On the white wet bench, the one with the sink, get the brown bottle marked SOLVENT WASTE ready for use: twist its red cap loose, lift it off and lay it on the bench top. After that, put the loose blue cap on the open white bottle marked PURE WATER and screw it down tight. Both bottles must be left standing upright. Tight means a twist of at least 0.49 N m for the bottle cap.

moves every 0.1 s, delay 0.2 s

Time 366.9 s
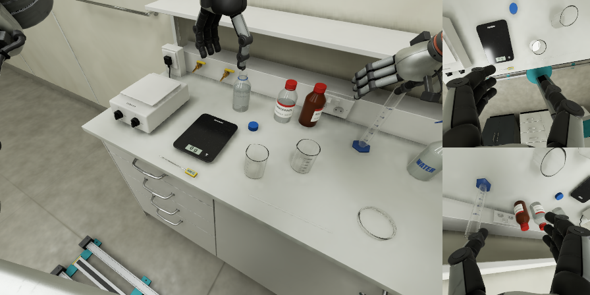C548 R605583373489584553401490494097t500442646i523556647m500556647r477556647e645531263 L505558373500600499564499423074t500552645i523460647m500460647r477460647e433515334

R499532526519492502500t500496499i500503500m500503500r500503500 L500507516501519500500t500490500
R499532526519492501500 L501507516501519500500t500501500i500501500m500501500r500501500
R499533526519492501500 L501507516500519500500t500494499i500506499m500506499r500506499
R499534525518492502500 L501507517500519500500t500498500i500501500m500501500r500501500
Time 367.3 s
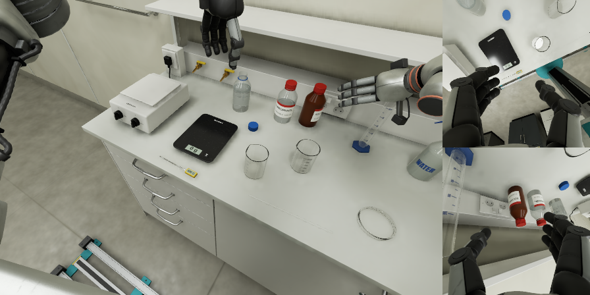C548 R605597385479567571403492479095t500443645i523556647m500556647r477556647e648545264 L506561380500600500539500408062t500543645i523463647m500463647r477463647e437519336

R498535522518492502500 L501507517500519500500t500496500
R498537518517493502500 L500507516501519500500t500495500i500501500m500501500r500501500
R498539515515494502500 L500506515501518500500t500497500i500499500m500499500r500499500
R499535510511496501500 L501505512500515500500
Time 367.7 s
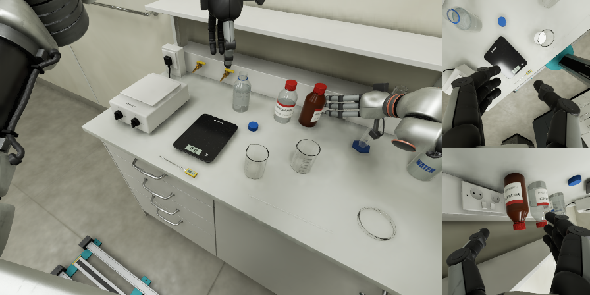C548 R603609394470549582405496468098t500442645i523557647m500557647r477557647e647560266 L506564386500600499514499401058t500540645i523465647m500465647r477465647e441521337

R499529506507498501500 L501504510500511500500
R499518504 L500502506501506500500
R499508502501500500500 L499501502501503500500
R500502501
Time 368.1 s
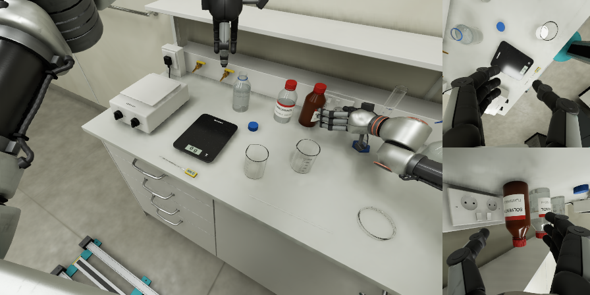C548 R602623398465538586407500462098t500442645i523557647m500557647r477557647e642582267 L506566391500600499494499400056t500538645i523465647m500465647r477465647e445524337

R500501500
hold
hold
R498501505
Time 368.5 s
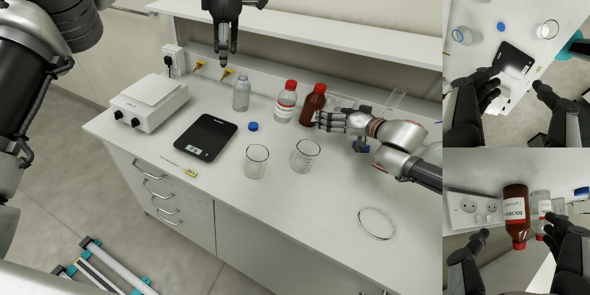C548 R603624399465538586407500462098t500442645i523557647m500557647r477557647e641584267 L506566392500600500492500400056t500538645i523465647m500465647r477465647e445524338

R495502511
R490504519
R487506527
R485507530500500500500
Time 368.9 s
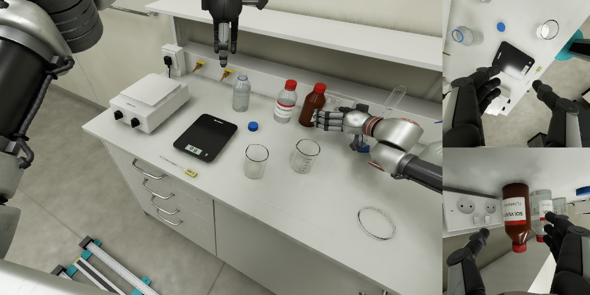C548 R601625402465537586407500462098t500442645i523557647m500557647r477557647e639584270 L506566392500600500492500400056t500538645i523465647m500465647r477465647e445524338

R486507530t500505500i500498500m500498500r500498500
R489506523t500510500i500493500m500493500r500493500
R493503515t500513500i500489500m500489500r500489500
R496502508t500509500i500489500m500489500r500489500
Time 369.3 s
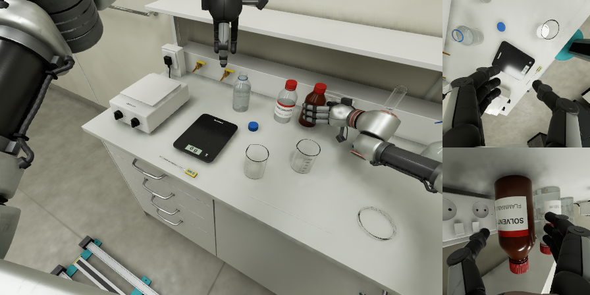C548 R595628415464537586408500462092t500446645i523555647m500555647r477555647e627584284 L506566392500600500492500400056t500538645i523465647m500465647r477465647e445524337

R499501503i500489500m500489500r500489500
R500500501t500503500i500489500m500489500r500489500
Rt500504500i500488500m500488500r500488500
Rt500507500i500488500m500488500r500488500
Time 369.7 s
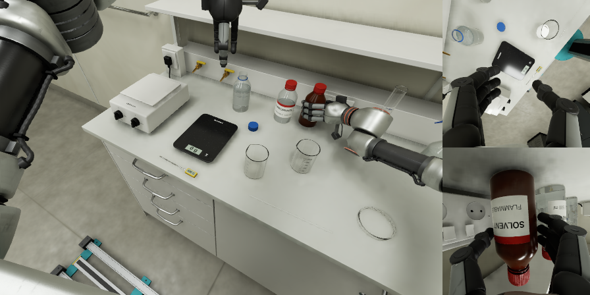C548 R594629418465537586408500462071t500454645i523542647m500542647r477542647e624584286 L506566392500600500492500400056t500538645i523465647m500465647r477465647e445524338

Rt500502500i500499500m500499500r500499500
Rt500517499i500495499m500495499r500495499
Rt500530495i500489498m500489498r500490498
Rt500533493i500486497m500485497r500486497
